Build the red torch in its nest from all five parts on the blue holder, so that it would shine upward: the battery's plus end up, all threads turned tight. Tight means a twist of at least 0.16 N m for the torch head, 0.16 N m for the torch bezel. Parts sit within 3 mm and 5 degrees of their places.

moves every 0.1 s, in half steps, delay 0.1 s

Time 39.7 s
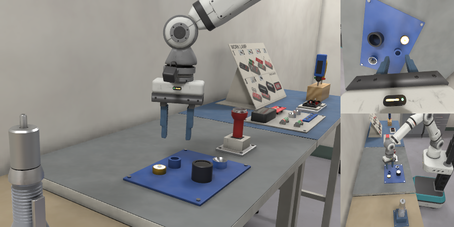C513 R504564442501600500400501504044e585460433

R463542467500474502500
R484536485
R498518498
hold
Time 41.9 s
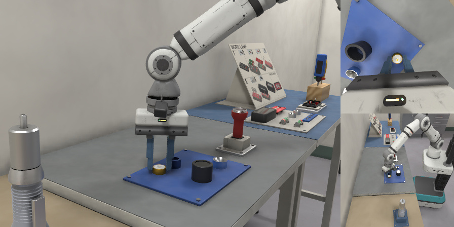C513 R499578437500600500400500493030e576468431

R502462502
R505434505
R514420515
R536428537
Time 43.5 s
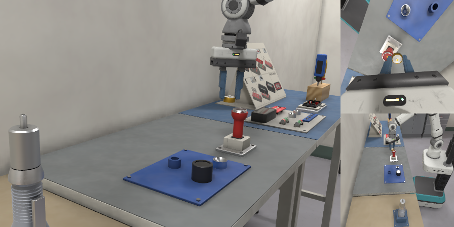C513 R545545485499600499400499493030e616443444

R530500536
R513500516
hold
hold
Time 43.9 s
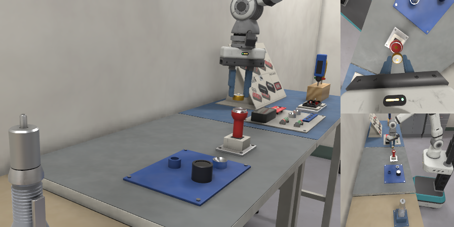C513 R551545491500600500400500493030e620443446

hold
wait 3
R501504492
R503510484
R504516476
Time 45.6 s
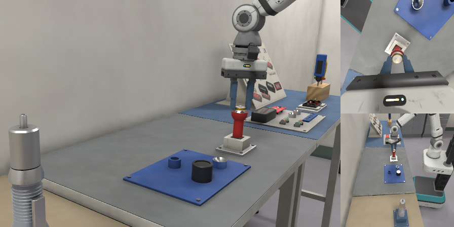C513 R552552486500600500400500493030e618443445

hold
hold
hold
hold
hold
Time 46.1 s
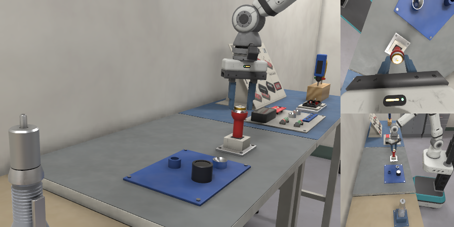C513 R552553486500600500400500493039e618443446

hold
R500490500
R500482500500500500509
R498468498
R497462491500496500500
R491466480500478500500
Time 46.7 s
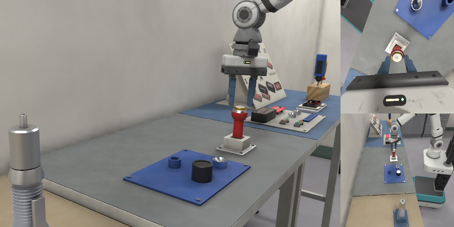C513 R552549486500600500400500493043e620442445

R485480467500456500500
R478494450502428500500
R474508437502406498500
R471520432500394498500
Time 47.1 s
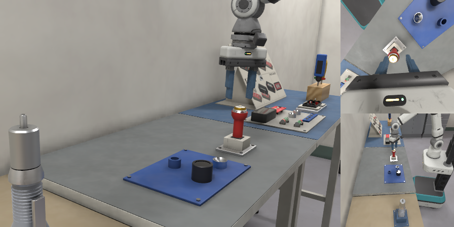C513 R549544479500600500407500463048e621441441

R469530434500392500500
R472538438500392500500
R476542441500392500500
R475548443500392500500
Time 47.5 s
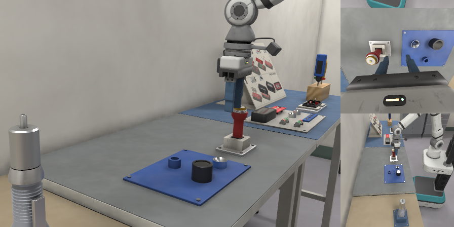C513 R542551464500600501469501405048e615443438

R473548445500394500500
R476548447500396500500
R480548452500404500500
R486544465500428502500
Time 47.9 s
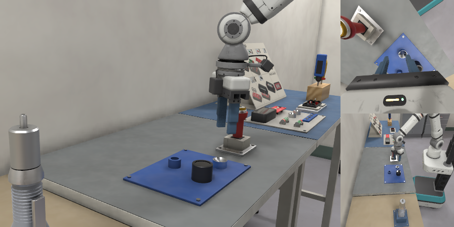C513 R537560454501600501536500407048e609445436

R491540480500454502500
R497530493498478500500
R500520498
hold
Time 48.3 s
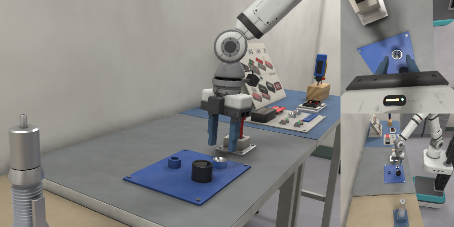C513 R535569449500600500568500427048e603448435

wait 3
R500500500
hold
hold
R498516500
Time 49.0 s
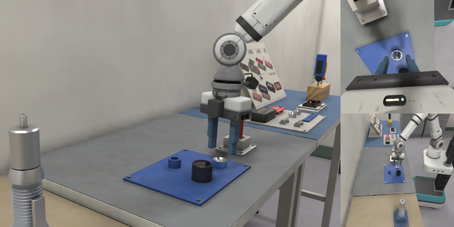C513 R535570449500600500568499427048e602448435

R498534500
R498540500
R498534500502500500482
R500520500
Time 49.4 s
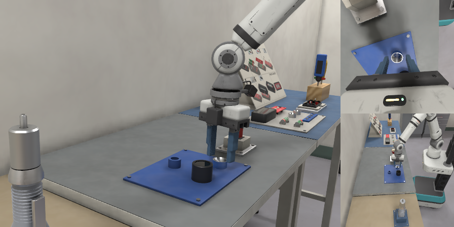C513 R534575449500600500568499427048e599451436

R500510500
hold
hold
hold
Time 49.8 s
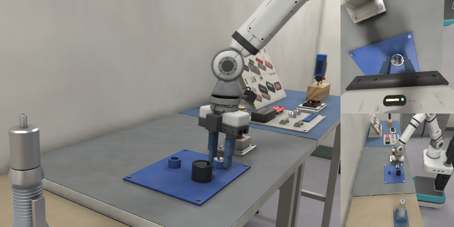C513 R534578449500600500568500427034e597452436

R500502500500500500496
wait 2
R500486500
R500468500
R502438502
R503416507
R510406524
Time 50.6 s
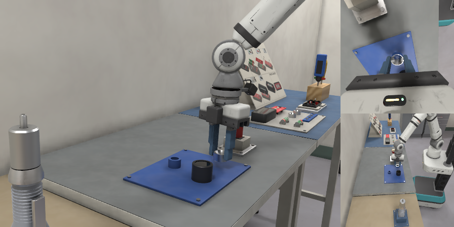C513 R534569449500600501568500427034e604447435

R517408541498500500500
R523414557
R527422567
R533440579
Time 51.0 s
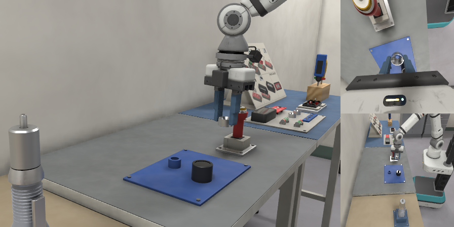C513 R538552457500600499568500427034e613443436

R536458587
R534480585
R530492576
R521500556
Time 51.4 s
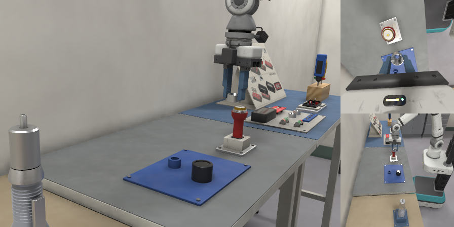C513 R545543474500600499568499427034e620441440

R514500535
R508500515
R503500505502500500500
hold
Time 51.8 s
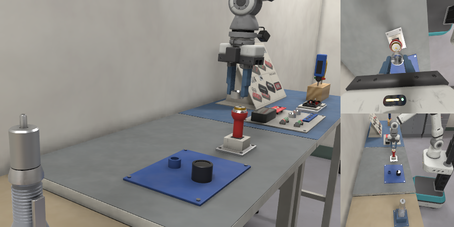C513 R548543482500600499568500427034e621441442

hold
hold
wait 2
R507506507
R513514516
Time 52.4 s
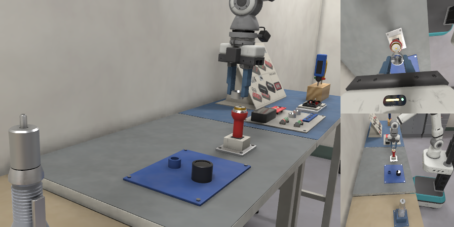C513 R548543482500600500568500427034e621441442

R515522519
R513528516
R509526508
R504518503
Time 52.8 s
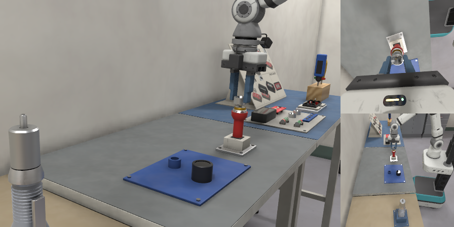C513 R551548486500600500568500427034e620442444

R500508500
R500504500
hold
hold
R500502500500500500510
R500502500500500500509
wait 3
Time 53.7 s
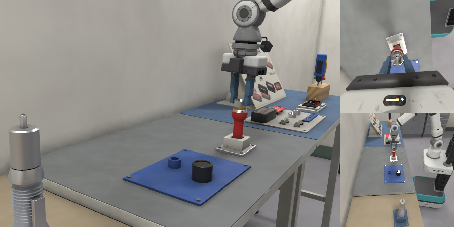C513 R552549486500600500568500427034e619442445

hold
hold
hold
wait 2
R500484500
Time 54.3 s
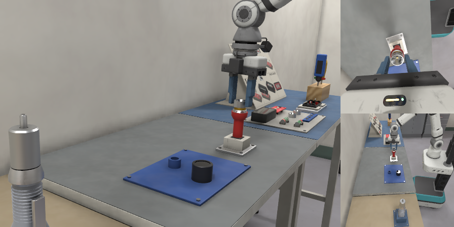C513 R552550486500600500568500427043e619442445

R498468498500500500516
R494458489500496500500
R486458475500488500500
R474474449500470500500
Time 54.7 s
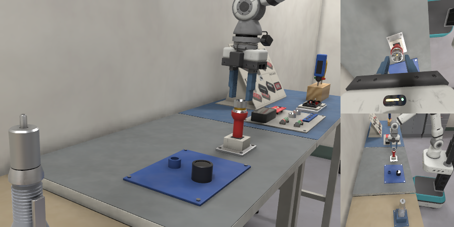C513 R551544485500600500569500428043e621441443

R462496425500452500500
R454514411500436500500
R451526408500430500500
R453534409500428500500
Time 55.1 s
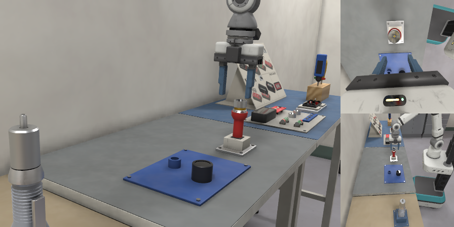C513 R544542471500600500588500453059e620441439

R453538409500426500500
R455540409500426500500
R452540411498428502500
R452542411498428502500
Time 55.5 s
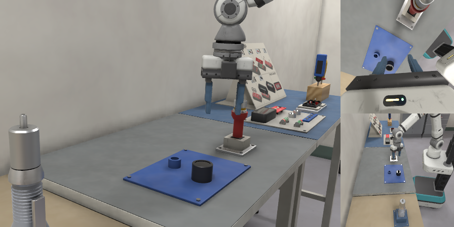C513 R534550452501600501600499505059e611444434

R454542413500430502500
R462544425500444500500
R471546444500462500500
R483540469498480502500
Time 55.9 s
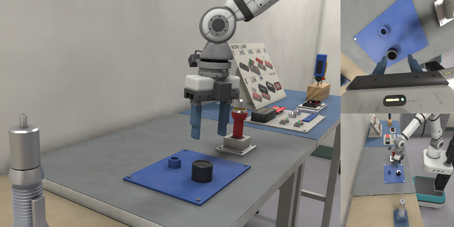C513 R524559434501600501586499551059e601449429

R494530489
R500514498
R500504500500500500500
hold
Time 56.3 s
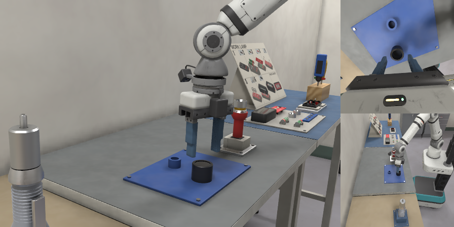C513 R522566430500600500581500559059e596451428

hold
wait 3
R500510500
R500522500
R500536500
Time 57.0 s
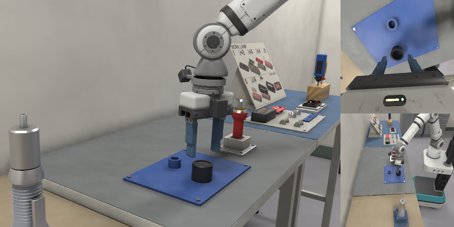C513 R522566430500600500581500559059e596452428

R500544502
R500538502
R502524500500500500478
R502512500
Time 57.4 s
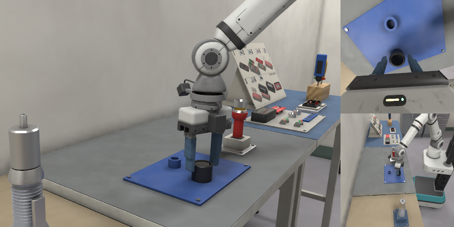C513 R522575431500600500581500559059e591455428

R500506500
hold
hold
hold
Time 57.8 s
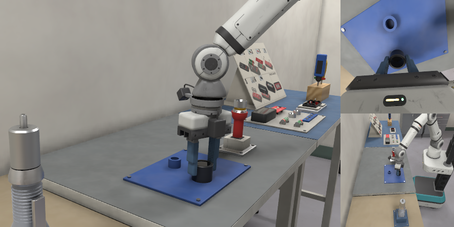C513 R522576431500600500581500559044e591455428

R500500500500500500491
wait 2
R500482500
R502462502
R511436516
R523424534
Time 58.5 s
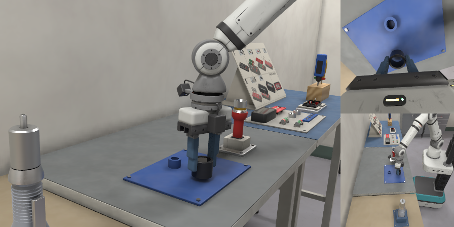C513 R522572431500600500581500559044e593454428

R537420557
R546426573
R551430580
R551430582
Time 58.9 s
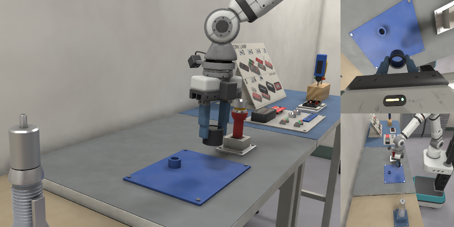C513 R529556441500600500581501559044e606446432

R553432582
R552438586
R556450591
R557464593
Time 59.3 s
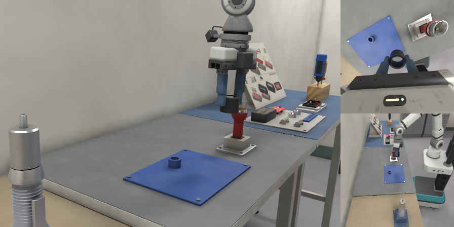C513 R540542459500600499581501559044e619441435

R558480591
R553492582
R538498561
R524500539
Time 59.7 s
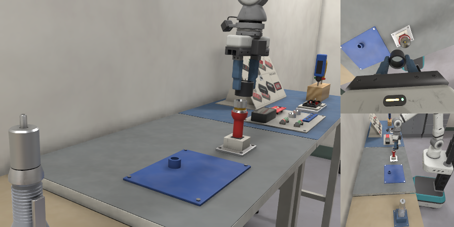C513 R552537477500600499581501559044e627439438

R509502518
R503502507502500500500
R500500500
hold
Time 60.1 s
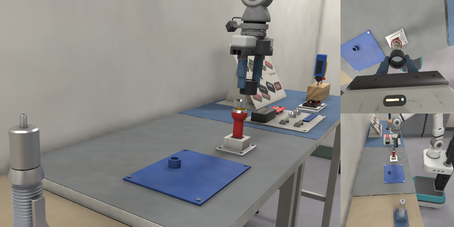C513 R555537482500600500581500559044e628439440

hold
hold
hold
R493504507
R487512514
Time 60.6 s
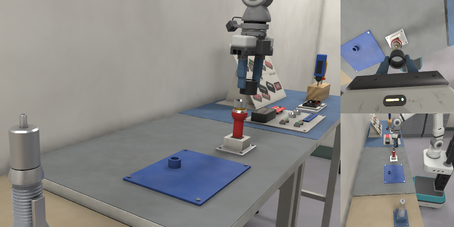C513 R555537482500600500581500559044e627439440

R483522519
R483526519
R490526512
R497524506
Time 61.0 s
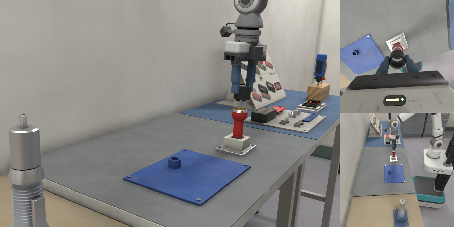C513 R551543486500600500581500559044e622441443

R500528500
R500532500
R500528500
R500516500500508500500
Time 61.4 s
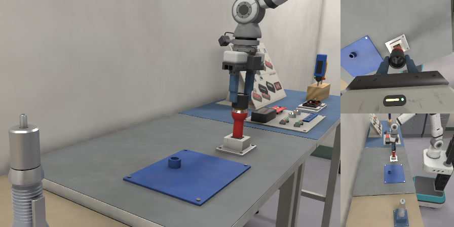C513 R551548486500600500581500559044e620442444

R500508500500548500500
R500502500500590500500
R500502500500612502500
R500502500500618502500
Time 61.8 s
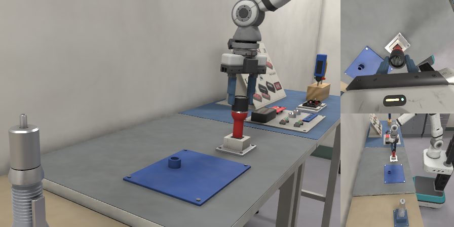C513 R552549486500600500600500509044e619442445

R498504500498620500500
R498504500498620500500
R498502500500618502500
R498502498500618502500
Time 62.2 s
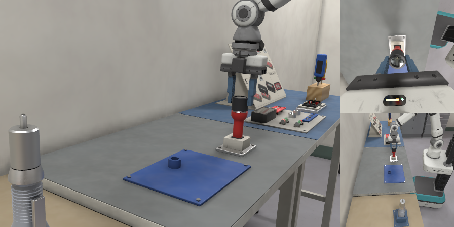C513 R552549486501600500572500430044e619442445

R498502500500618502500
R498504500498618502500
R498504500498618502500
R498502500500620502500
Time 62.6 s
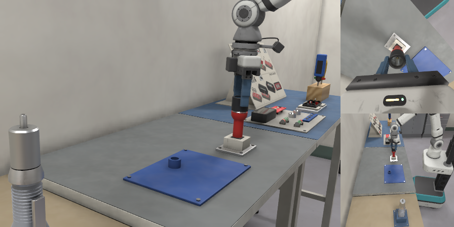C513 R552549486500600500505500400044e619442445

R498502500500620502500
R498504500500618502500
R498504502498618502500
R498502502498618502500
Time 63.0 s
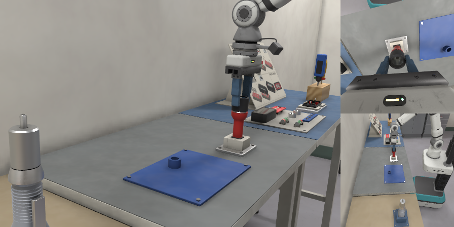C513 R552549486501600500428501431044e619442445

R498502502500618502500
R498504500500618502500
R498504500500618502500
R498502500500620502500
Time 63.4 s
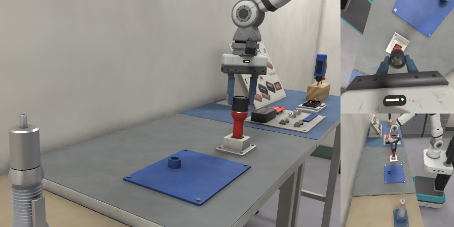C513 R552550486501600500402501520044e619442445

R498502502500620502500
R498504502500618502500
R498504502499618504500
R500502500500618502500
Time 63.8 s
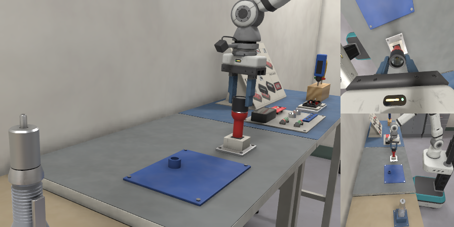C513 R552550486501600500442501581044e619443445

R500502500500618502500
R500502500500610502500
R500502500500572500500
R500502500500528500500
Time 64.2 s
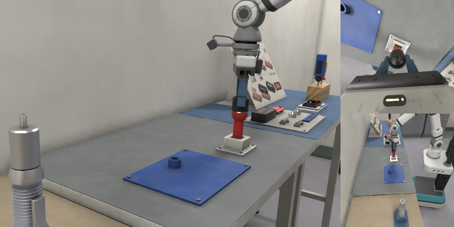C513 R552550486500600500518500598044e619442445

hold
R500502500
R500502500500500500510
R500502500500500500508
hold
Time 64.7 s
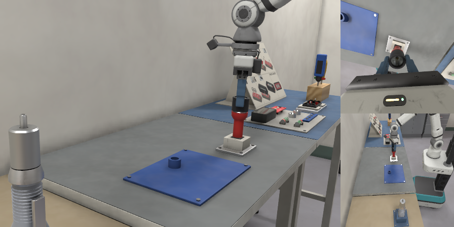C513 R552550486500600500523500597044e619442445

hold
R500500500500492500500
R500500500500452500500
R500500500502406500500
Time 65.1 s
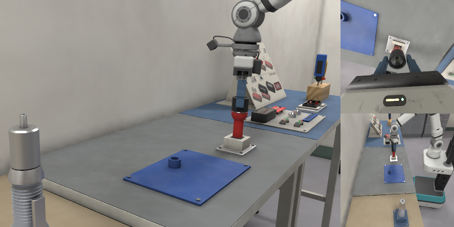C513 R552550486500600500521500598052e619442445

R500498500502382500500
R500498500500378500500
R500500500500378500500
R500500500500380500500
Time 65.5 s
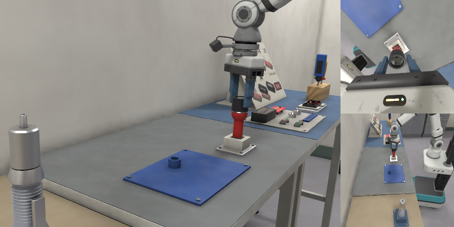C513 R552550486500600500447500585052e619442445

R500500500500380500500
R500500500500378500500
R500500500502378500500
R500498500502378500500
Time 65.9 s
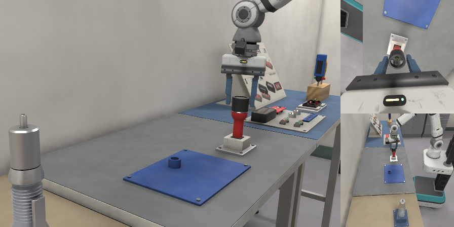C513 R551550486500600500401500513052e619442445

R500498500500378500500
R500500500500378500500
R502500500502378500500
R502500500502378500500
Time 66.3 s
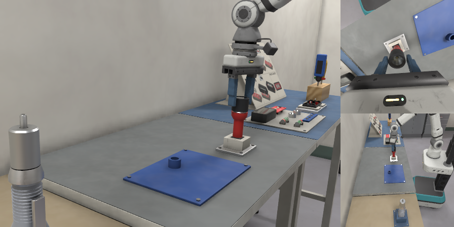C513 R551550486500600500435500424052e619442445

R500500500502378498500
R500500500502378498500
R500498500500378500500
R500498500500380500500
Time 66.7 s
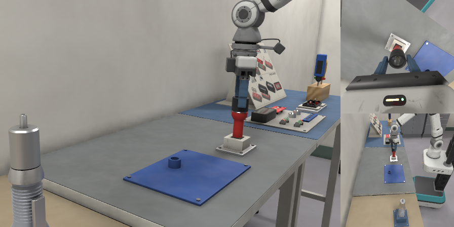C513 R551550486500600500508500400052e619442445

R500500500502380500500
R500500500502386500485
R500500500500426500500
R500500500500472500500
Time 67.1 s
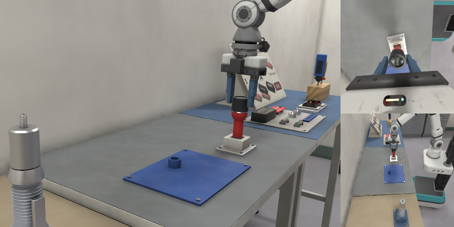C513 R552550486500600500581500441052e619442445

hold
hold
hold
R500500500500508500491
